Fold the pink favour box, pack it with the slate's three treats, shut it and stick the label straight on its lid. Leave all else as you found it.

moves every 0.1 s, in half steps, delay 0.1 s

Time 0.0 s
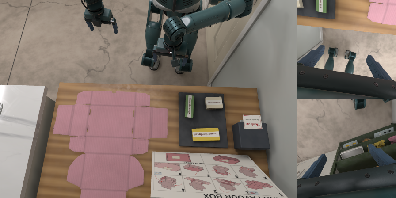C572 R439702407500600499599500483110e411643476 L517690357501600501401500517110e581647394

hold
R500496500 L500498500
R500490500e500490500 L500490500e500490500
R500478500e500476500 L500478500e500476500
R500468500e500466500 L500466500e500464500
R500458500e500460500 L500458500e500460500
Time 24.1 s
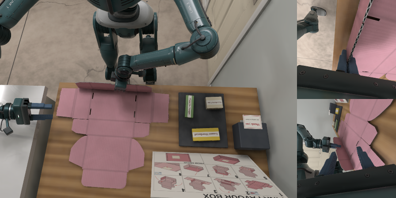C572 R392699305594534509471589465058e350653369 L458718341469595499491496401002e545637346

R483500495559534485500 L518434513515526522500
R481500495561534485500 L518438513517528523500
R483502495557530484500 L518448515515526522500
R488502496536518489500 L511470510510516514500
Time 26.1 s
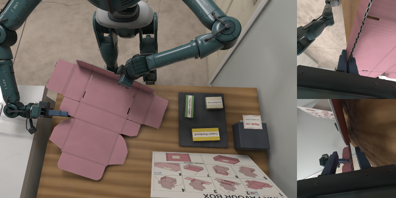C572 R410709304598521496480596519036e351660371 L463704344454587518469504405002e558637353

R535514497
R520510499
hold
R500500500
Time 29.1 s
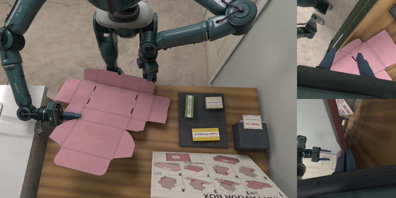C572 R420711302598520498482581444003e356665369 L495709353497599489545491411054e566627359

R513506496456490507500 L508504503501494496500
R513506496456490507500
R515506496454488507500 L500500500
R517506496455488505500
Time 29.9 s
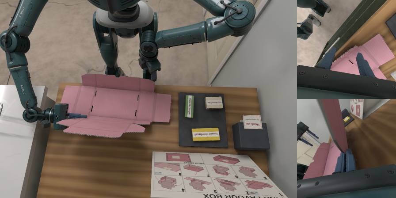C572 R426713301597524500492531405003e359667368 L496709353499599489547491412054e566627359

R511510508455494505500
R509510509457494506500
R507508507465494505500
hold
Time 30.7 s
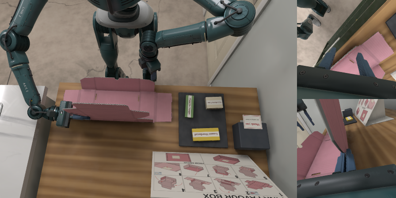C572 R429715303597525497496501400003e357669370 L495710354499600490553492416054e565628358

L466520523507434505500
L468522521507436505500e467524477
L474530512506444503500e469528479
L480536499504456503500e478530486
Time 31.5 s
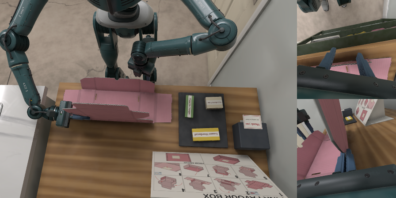C572 R428715303597526496496501400003e357669371 L486721351500600496589498454054e556638351

L493502442498528500500
L492502446500538498500
L488504460500548498500
L486504472500556498500e481488489
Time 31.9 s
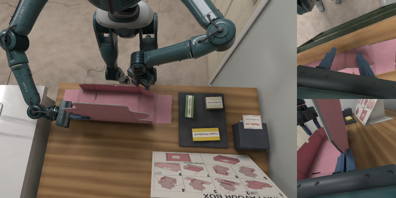C572 R428715303597526496496500400003e357669371 L485721340501600495575496434055e554636350

L487504482500560498500
L488500484500560498500
L488500488500558498500
L487500490500558498500
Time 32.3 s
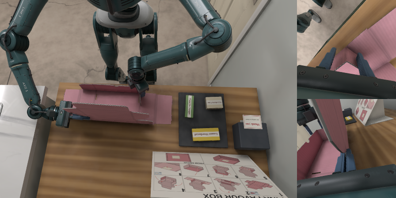C572 R428715303597526496496501400003e357669371 L483721336500600496540496409054e550634348

L487502494498560498500
L484502496498558498488
L475502504502544498500
L464502511504528499479
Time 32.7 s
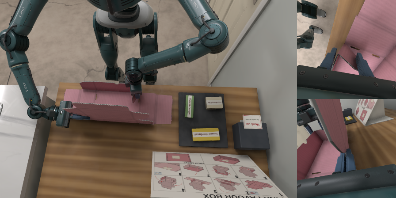C572 R429715303597526496496501400003e357669371 L479722336500600496502496400043e546634347

L468502513504514499500
L480502513504506499490
L490504513504500501490
L492506511504498501476
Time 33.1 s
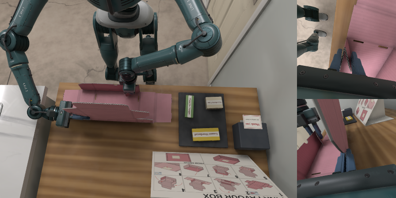C572 R429715303597526497496501400003e357669371 L474722338500600499496499400021e542635345

L495504507
L498502502500500500500
hold
hold
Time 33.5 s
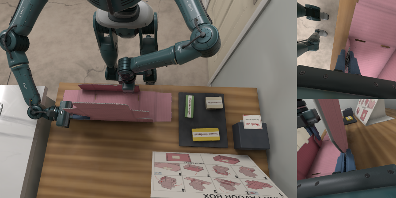C572 R429715303597526497497501400003e357669370 L474723339500600499496499400008e541635345

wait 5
L500500502502500500510
L500500500502500500503e498492498
L500500498500502500513e498494500
L501500494e498498500
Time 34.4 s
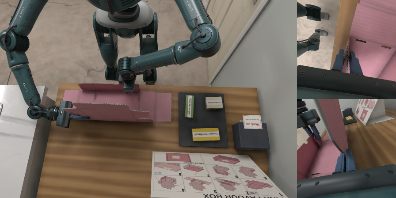C572 R429715303597526496496501400003e357669370 L474723339500600500497500400012e541634345

L501494496
L500464498
L502434498500502502494
L518428489498510510496
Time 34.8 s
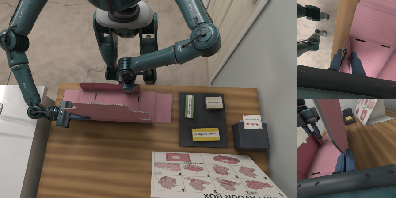C572 R429715303597526497496501400003e357669371 L474718338500600500496500400024e543631345

L540442476497520518490
L565466461494530525495
L578484453491538531492
L585496448491542535495
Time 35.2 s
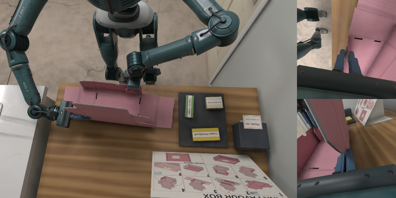C572 R429715303597525495495501400003e357669371 L483708333485599497480494402014e563629356

L585500446490542537495
L581504444490542537500
L572510438488542537493
L552520427486538538500
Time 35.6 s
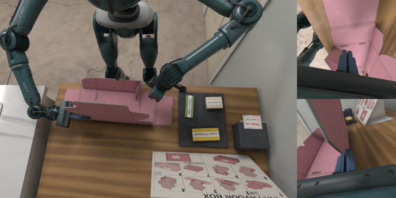C572 R429715303597525496496501400003e357669371 L501708322458591499456478413000e578637371

L533530418486532538500
L511540413488524537500
L495544412489518533500e444558453
L479542424490512527500
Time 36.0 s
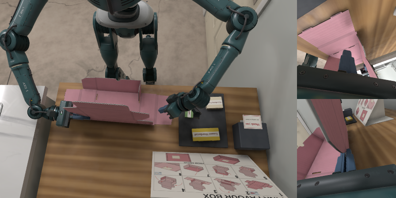C572 R429715303597525496496501400003e357669371 L506716302433574503448456427000e572649365

L465534438493510521500
L451524466496506514500
L443512487
L462506500
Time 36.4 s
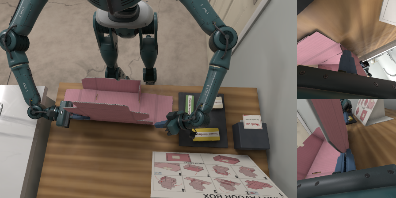C572 R429715303597525496496501400003e357669371 L499721294425566503450447431000e561657358

L484502502
hold
hold
L501500520484500496500
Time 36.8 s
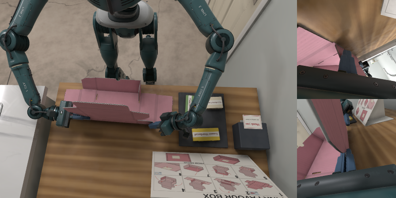C572 R429715303597525496496501400003e357669371 L495721294426567503450447431000e560657358

L500500540471500493500
L498498550465500493500
L492500549461500490500
L487502545458500483500
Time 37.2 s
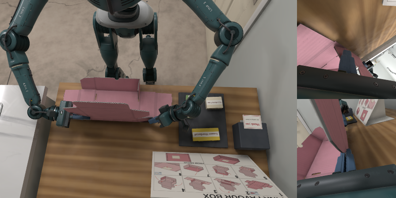C572 R429715304597526497497501400003e357669370 L495721302429570489447437443000e572653367

L480500539459502480500e524450512
L477498531467504479500e500442486
L476498523475504480500e486440474
L479500519481504479500e485468479
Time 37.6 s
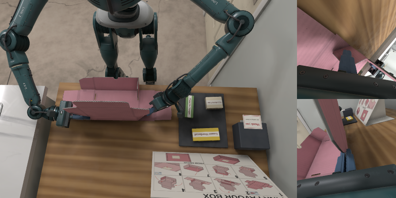C572 R429715303597525497497501400003e357669370 L491721309441575469435433463000e574642366

L475500518482504473500e484496483
L467502515479504462500
L463500506478506456500
L460498500479512454500
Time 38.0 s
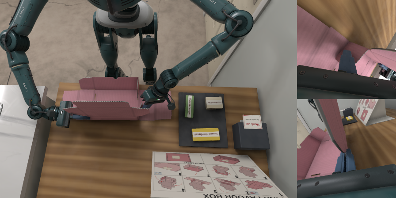C572 R429715304597526497497501400003e357669370 L485721313456581461421445473000e568643361

L462498496483516455500
L463498492485516455500
L466500485488514458500
L469500479489512464500
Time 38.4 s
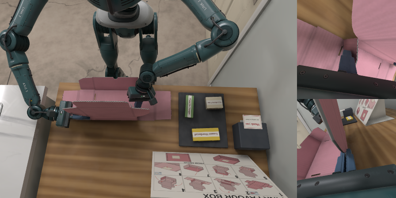C572 R429715303597526497497501400003e357669370 L478721311479587455405471488000e553641350

L473500476493510469500
L476500474492508471500
L481498479493506479500
L489498490498504490500
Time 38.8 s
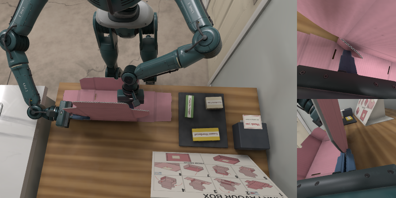C572 R429715303597525497496501400003e357669371 L472721306496587450400493495000e539639344

hold
hold
hold
hold
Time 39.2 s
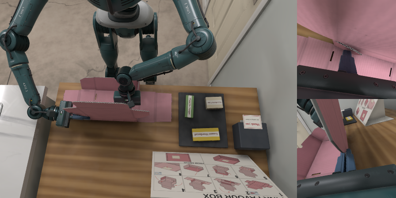C572 R429715303597525497496501400003e357669371 L472721305498587450400496496000e539639344

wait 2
L505498509501498506500
L510490528505494521500
L516478543510490530500e563492522
L514468551516488531500
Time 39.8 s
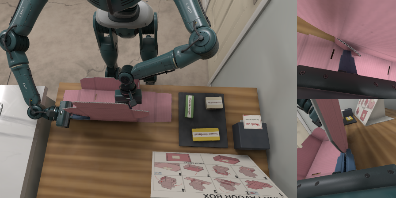C572 R429715303597525497496501400003e357669371 L473720309491587452401486493000e546638347

L516454551526484526500
L521440550540480518500
L536440542546476517500
L564462528547468523500
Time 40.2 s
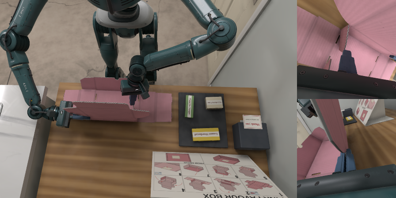C572 R429715303597525497496501400003e357669370 L477709320481593469407473476000e558632353

L587482515544462529500
L598496507540462530500
L599500501536462528500
L599504501536462528500
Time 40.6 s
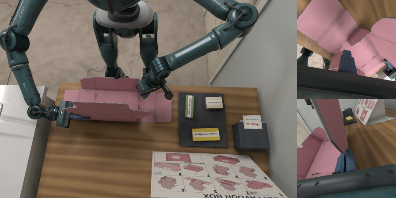C572 R429715303597525497496501400003e357669370 L495705323466594491424467444000e577635369

L597510499536460528500
L596518496534460527500
L588532495533464525500
L578552492529466523500
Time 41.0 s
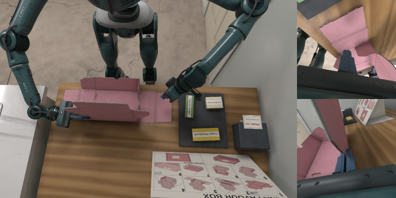C572 R429715303597525497496501400003e357669370 L515708323448586501451471418000e585639382

L567568488526470518500e503520509
L559578487522472515500
L542564488517478511500
L521534495
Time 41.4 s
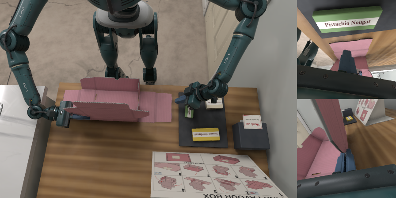C572 R429715303597525497496501400003e357669371 L528722321437577503474482405000e585645382

hold
hold
hold
R496496499499500496500
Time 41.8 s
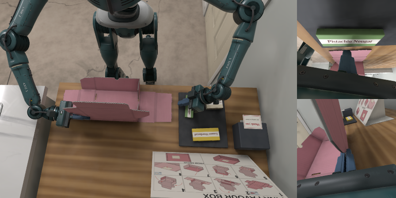C572 R429715303597525497496501400003e357669371 L530724321436577503476484404000e585645382

R492490501498500490500
R490486500496500485500
R490486500498500484500 L496502501
R494492501 L474504500
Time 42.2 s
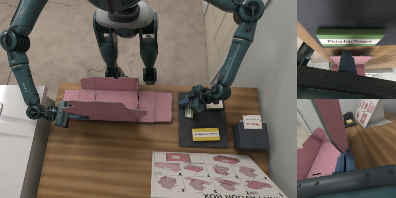C572 R427713303598518496496500400003e358671371 L530724321436577503476483404000e585645382

R498496500499500496500 L449508500
L437510502
R500500500 L439506503
R502504500500500502500 L455478503502496500500
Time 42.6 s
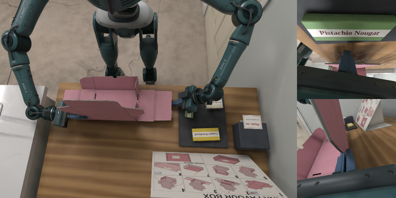C572 R427712303599516496496500400003e358671371 L519726321436577503476484404000e582646378

R506506501499500506500 L467448505504492501510
R514506500499500506500 L466436509502488500500
R514506502501500506500 L462442512500486498523e511466510
R514508502501498508500 L455448515497484495500
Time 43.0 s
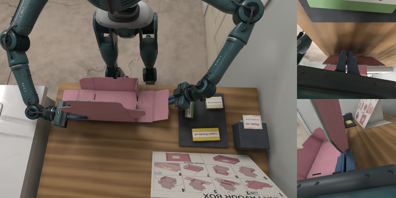C572 R427714303598521496496500400003e357670371 L512716322436577500483485403014e584641380

R510508502501498508500 L451454519493484493520
L448460520491484491500
R504504501 L446468520490486488521
L444476520488488488500
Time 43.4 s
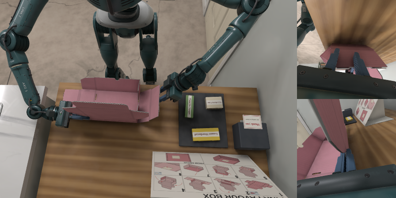C572 R428715303597525497496501400003e357670371 L501707326443581487494480402047e584635380

L446484520486490486522
L452492521484492483500
L456500524484494483521
L463504529484494485500
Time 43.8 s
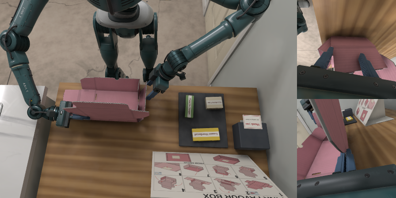C572 R429715303597525497497501400003e357670371 L491704330453585476496471404074e580632373

L470508536484494487519
L474512537485494490500
L473514534485496490514
L469518530486494488500
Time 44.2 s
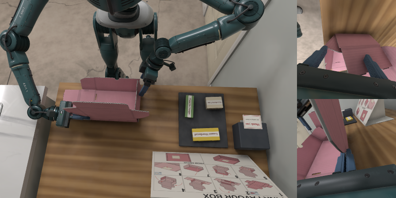C572 R429715303597525497496501400003e357670371 L485706337462586465497461408102e575636367

L466520523486492484497
L464522509489490480500
L465522493493490479487
L474516474501492480500
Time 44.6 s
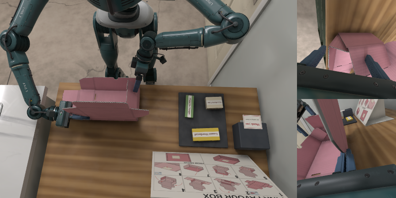C572 R428715303597525497497501400003e357670371 L477711340478586455497453412094e561641354

L484510461511494483484
L487508453516494486500e457478477
L484512457522494485494
L480522471533494481500
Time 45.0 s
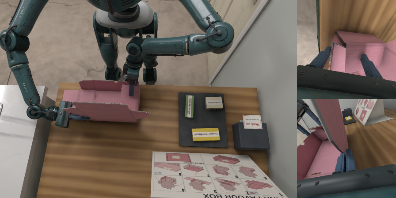C572 R428715303597526496496500400003e357669371 L475712334489591461497460408075e551638349

L480530487541496480500
L484526496532498489500
hold
hold
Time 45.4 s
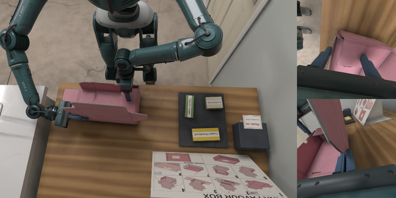C572 R427716303597525495494500400003e357669371 L472713331501598479497479402076e543637345

hold
L505526505516538498504
L521524509523570493507
L529522508526586492500
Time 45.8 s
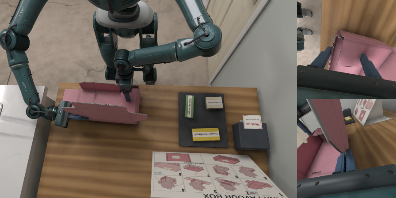C572 R427716303597525495495500400003e357669371 L473713332501598481482482403082e545635346

L530522505524588489497
L528522500524588491500
R512498502500498502500 L525522496522588491490e508500501
L520522489520588491500e496498499
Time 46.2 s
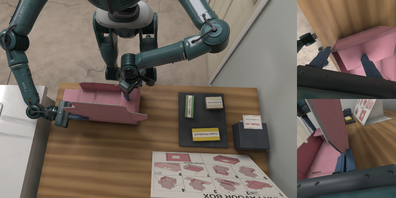C572 R427716303597525495495500400003e357669371 L479713331498600491429492430076e550633348

L515522482516588490485
L504522474511588492500
L499524469507582493481
L493526469501556494500
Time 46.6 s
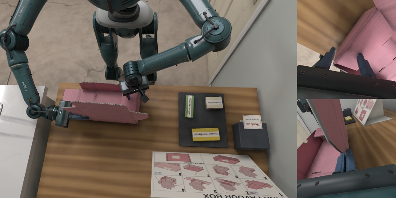C572 R428715303597526495495500400003e357669371 L480712326498600497401498484051e548632347

L493530469493528495500
L497538467486510496500
L503546466480502497500
L505556464474498498500
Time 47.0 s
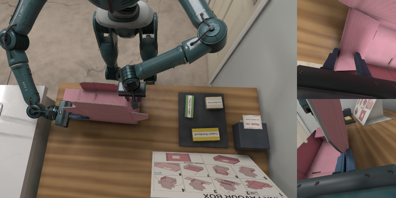C572 R427715303596526494494500400003e357669371 L478713322498600492400499505043e546633346

L506564460470496497500
R503504494502500500500 L500504498506500499500
R505504495502498500500
hold
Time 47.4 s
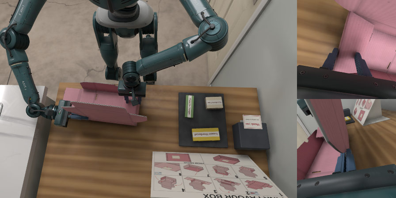C572 R427716302597525493493500400003e357669371 L477713320496599489400497507044e547632347

hold
hold
R502502500
L504506499500498498514
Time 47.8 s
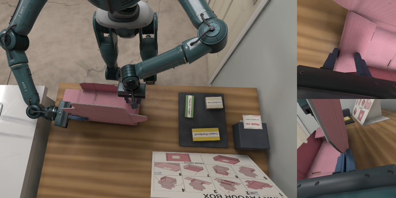C572 R427716302597525494493500400003e357669371 L477713320497599488400498506044e546632346

L510504500504494499500
L514504502509490497522
L516502502509486497500
L515502506506478499517
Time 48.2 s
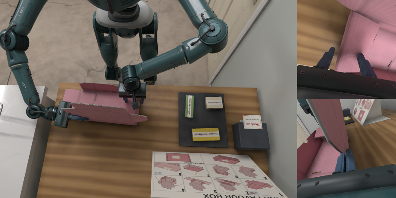C572 R427716302597525494493500400003e357669371 L479713321499600491400499502069e547632347

L516502513504464501500
L513502520502454502514
L509504524499450504500
L505504521497448506504
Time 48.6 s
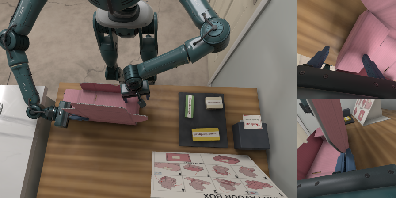C572 R427716302597525494494501400003e357669371 L481713324500600493403498475092e549632348

L499506520497448506500
L493506517497448506500
L489508517497448506500
L487508516497448506500
